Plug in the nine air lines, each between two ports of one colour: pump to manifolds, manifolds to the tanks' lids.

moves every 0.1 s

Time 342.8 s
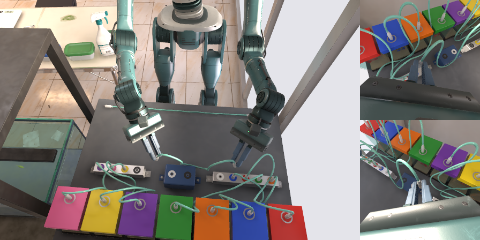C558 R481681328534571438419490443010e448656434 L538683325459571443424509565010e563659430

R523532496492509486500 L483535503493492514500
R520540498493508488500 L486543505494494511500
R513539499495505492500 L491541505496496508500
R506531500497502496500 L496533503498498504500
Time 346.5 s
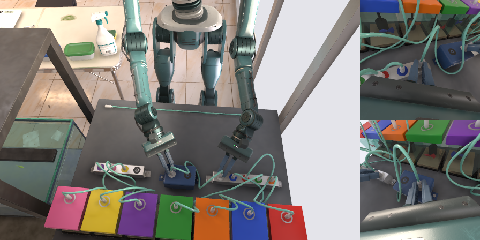C558 R490708328539558428412500453010e455662440 L532711326453558433417499556010e559666438

R500499501500500500500 L500499501500500500500
hold
hold
hold
R500499501500500500500 L500499501500500500500
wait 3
R500499501500500500512 L500499501500500500512
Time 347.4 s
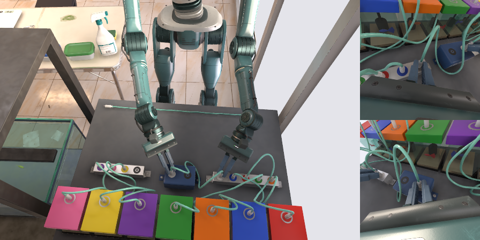C558 R490708328538558428412500453010e455662440 L532711326454558433417499556010e559666437

hold
hold
R499503501500500500500
hold
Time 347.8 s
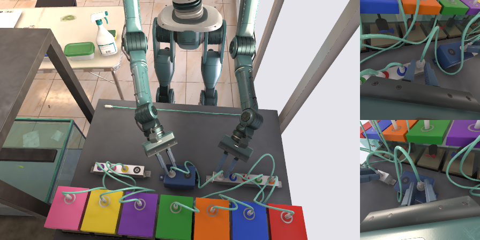C558 R490707328538558428412500453022e455662440 L532711327454558433417499556022e559666437

R497495505499500500500 L504494505499500500500
R494483514 L510482513
R492469519501498502500 L513467518500502497500
R493457518504496505500 L511455516502505493500
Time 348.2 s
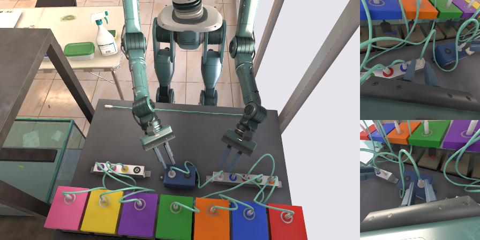C558 R488701332538558428412499452022e453666445 L535703331454558433418500557022e560670443

R492452515506495508500 L509452513504507489500
R490453515507494511500 L509456512505508487500
R484462516508493513500 L510467512505509485500
R477475517510492514500 L511480513506510484500
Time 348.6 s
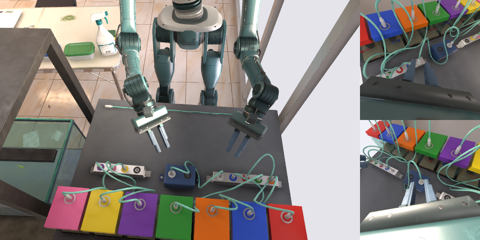C558 R483682339534569437417491445022e447665443 L539686336458570442426510566022e564668441

R472490518511491515500 L512491513506510483500
R468501519510491515500 L512498512506510483500
R466508520510491514500 L512503512506510484500e508493492
R465512520510492514500 L512506513507510484500e507494493
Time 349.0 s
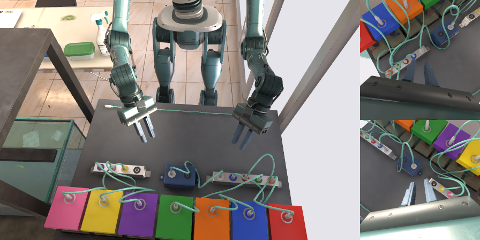C558 R472680345526582449426484435022e438661441 L544684341468582453438520576022e569666437

R464513519510492515500 L513508513507510484500
R464513519510492515500 L513509512506510483500
R464513520511492515500 L514511513506510483500
R464513520511492514500 L513511513506510484500
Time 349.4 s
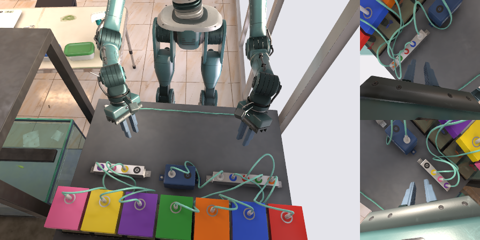C558 R455686354511593466440479423022e429659441 L550688347485593466457525587022e573664435

R463513520510491514500 L513511514506510484500
R464512520510491514500 L513511516506510484500
R466513523510492515500 L513511518506510483500
R469514525510492515500 L513512519506510483500
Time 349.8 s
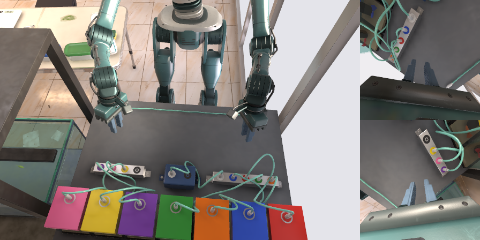C558 R440691363494598480455480413022e421657443 L555692354503597475477525594022e577663435

R473516529510492514500 L513514522506510484500
R476517533510492514500 L512515526506510484500
R482520538510492514500 L512517532506510484500
R487522544510492515500e490510523 L512520539506510484500
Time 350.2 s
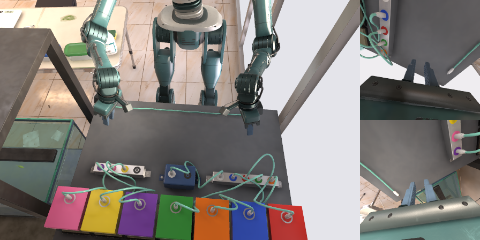C558 R429698376475597492469484406022e415658449 L560698365523596482496519598022e582666440

R491524548510492515500 L512523545506510483500
R494524549510492514500 L511524547506509483500
R494524549510492514500 L510525547506509484500
R494524548510492514500 L510525547506510484500
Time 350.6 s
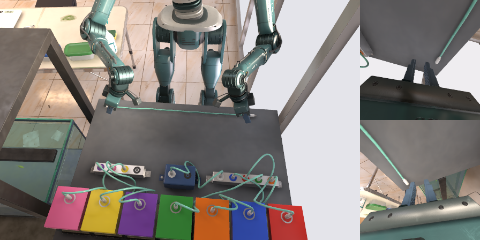C558 R425708396455590500484492402022e410662460 L565708384543589485514509599022e588670451

R495522538508494512500 L509522538505508487500
R497518524506496508500 L506518524504506490500
R498512511504497505500 L503512511503503494500
R499507505 L501507505502502497500
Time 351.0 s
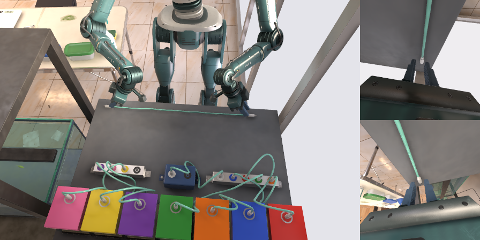C558 R424715408444582504491499400022e409664465 L568716396555582486524501597022e591672457

R500503502
L500501500
R500500500
hold
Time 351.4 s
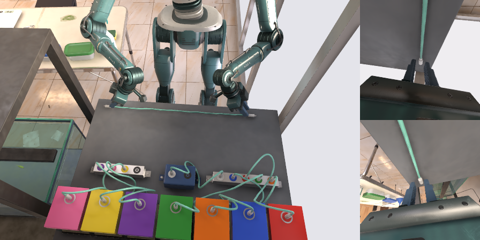C558 R424716408443582504492500400022e409664465 L568717396555582486525500597022e591672457

hold
R495502500 L505502499
R487506501 L513506498
R485509500500501500500 L515509497
R489511498 L510511497
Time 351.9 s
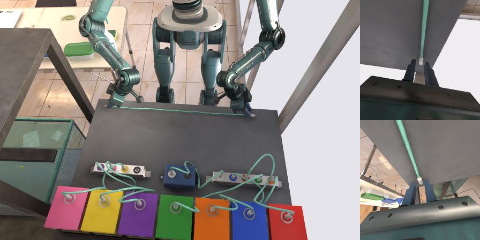C558 R419718409443582505491500400022e408663467 L572719396555582486525500597022e594671458

R495511497 L504510497
R498510498 L501509497
R500506499 L499506498
L499503499
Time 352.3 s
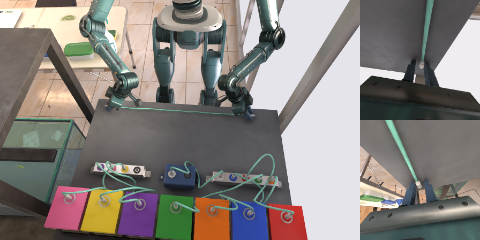C558 R418722408443582505491500400022e408663466 L573722395555582486525500597023e593671458

hold
hold
R500502500500500500478 L499503500500501500477
hold
hold
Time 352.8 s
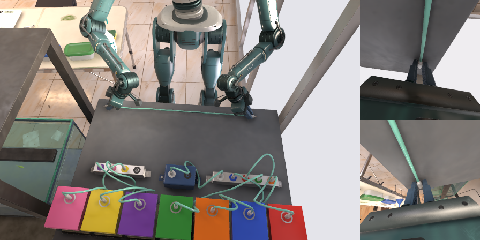C558 R418722408443582505491500400012e408663466 L573722395556582486525499597011e593671458

hold
R500499498 L499500498499499502500
R502488496497502496500 L497488497498497505500
R503475492495504493500 L495475494497495509500
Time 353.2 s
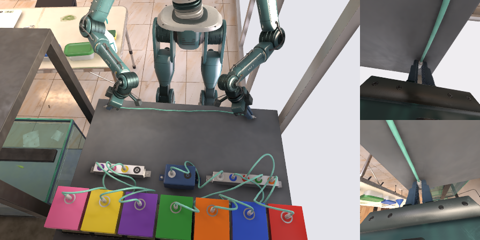C558 R418720407445583505490499401010e408663467 L572720394554583486523501597010e594671458

R504468483493506489500 L492467484496493513500e497499494
R505467470491508487500 L489468471495491515500
R504472457490509487500 L487473458494490516500
R503478450490509487500 L487477451494490515500
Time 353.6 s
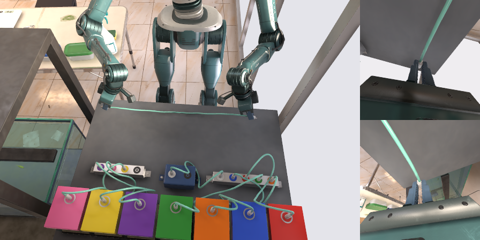C558 R420707396460592499478490403010e407661462 L568708383538591485510512599010e591670452

R503480447490508487500 L486479448494490516500
R502479446490508487500 L485479448494490516500
R502479447490508487500 L485480449494491516500
R503479448489508486500 L484479450493491516500
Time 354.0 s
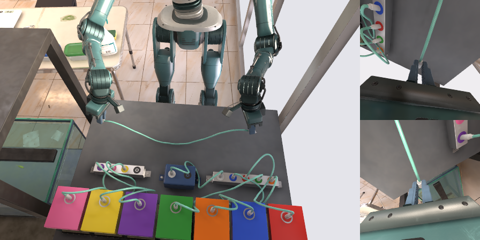C558 R422699374478597491464483408010e412657450 L562699362519596482492520598010e582665438

R507479451489508486500 L481479454493490516500
R510480457489509487500 L477480461494490516500
R513480462489509487500 L473481466494490516500
R516480467490508486500 L470481471494490516500
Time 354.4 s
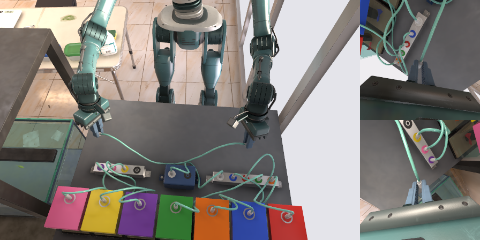C558 R426691355496597478449478417010e418652440 L553691344499597474473525593010e574657428

R519481470490508486500 L467481476494491516500
R521482473490509486500 L464482479494491516500
R522483476489509487500 L463483482494490516500
R522483478489509487500 L462482483494490516500
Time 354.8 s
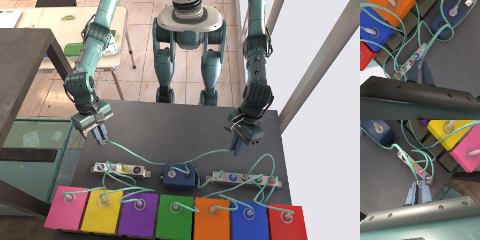C558 R434684345510593466436479426010e423651436 L541684335484593466457524587010e566654424

R523487480490508486500 L463483485494490516500
R522491482490508486500 L463486486494490516500
R522496483490509486500 L464492488494490516500
R521500485490509486500 L466497489494491516500
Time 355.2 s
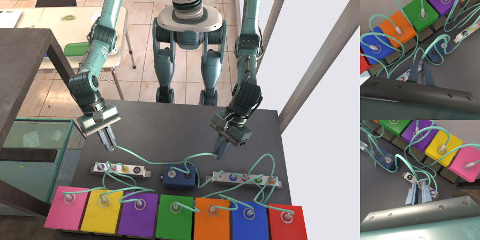C558 R443679337522584451424483437010e428653436 L525677329469584455440520577010e558653424

R522507488490508486500 L467505492494491516500
R521515491489508486500 L469511494493490516500
R519524495489509486500 L472520498494490516500
R518532498490509487500 L475526500494491516500
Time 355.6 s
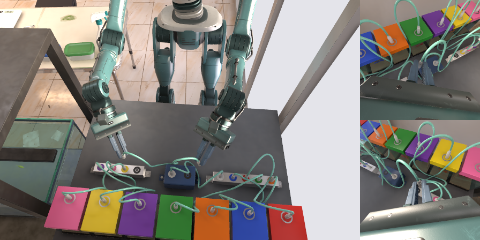C558 R453685332532568434413493451010e434661442 L510681325458569441424509565010e551658430

R515540501492507489500 L478536502495492514500
R511544502493505491500 L483540503495493512500
R506537502496503495500 L490536502497495507500
R502525501 L497525501
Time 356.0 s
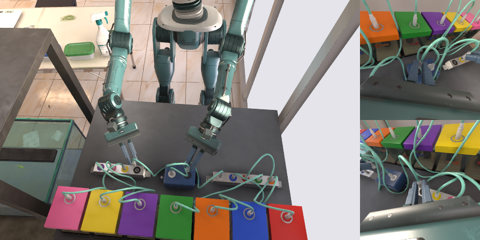C558 R458702333534558426409500458010e440668449 L503697326454557432417500556010e547663436

R500513500 L500514500
R500507500500500500500 L500507500
R500502500 L500502500
hold
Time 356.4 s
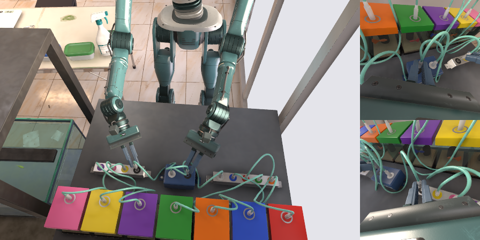C558 R458705333534557425409500459010e440668449 L503700326454557432417500556010e547662436

hold
R500501500
R500505500 L500504500
R500509499 L501508501
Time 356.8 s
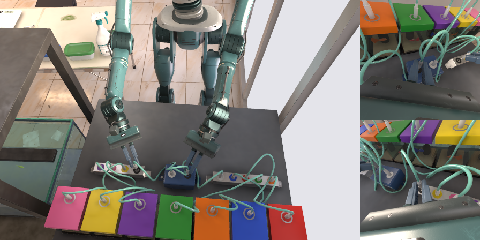C558 R458706333534557425409500459010e440668449 L503701326454558432417500556010e548662436

R501510499 L501509501500500501500
R500508500 L500508500
R500506500 L500507500
R500506500 L500506500
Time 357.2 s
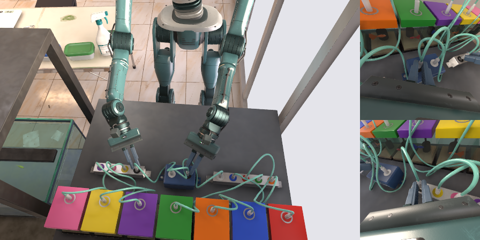C558 R458710333534557425409500459010e441667448 L503705326454557432417499556010e548662436

R500508500501500500500 L500508501501501499500
R500511501 L500512501502501499500
R499515502503500501500 L501517502503500499500
R499520503504500501500 L501521503504500498500
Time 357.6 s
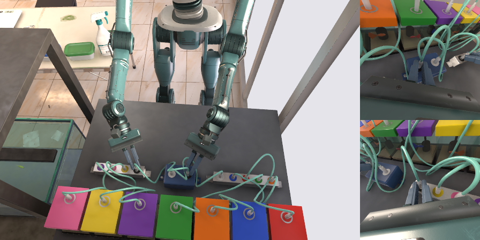C558 R458711333534557425409500459010e441667447 L503706327453556432417499556010e548662435

R498525504505499501500 L501526504506501498500
R498531505507499501500 L502532505507501497500
R498533506508499502500 L502536506508501496500
R497535507509500502500 L503536507509501496500
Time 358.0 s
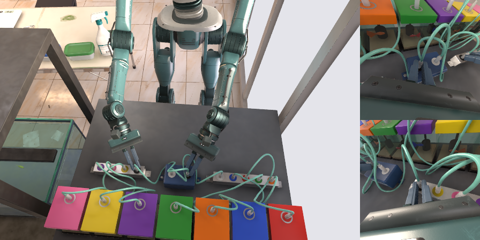C558 R458712333535556425409500458010e441666446 L503707326453556432418499557010e548660433

R497536507
L503537507
hold
R497534507 L503535507
R498525505507499502500 L502526505507500497500
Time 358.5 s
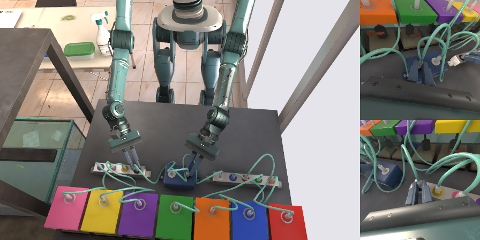C558 R458712333535556425409501459010e441666446 L503707326453556432418499557010e548660433

R499515503505500502500 L501516503504500498500
R500506501502500502500 L500506501502500498500
R501498500500500501500 L500498500500500499500e495502505
R501496499 L499497500e495500503
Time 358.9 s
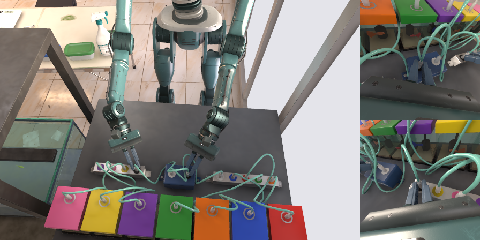C558 R458712333534557425409500459010e441668448 L503707326453557432418499557010e548662435

L499496500
hold
hold
R500499501500500500500 L500499501
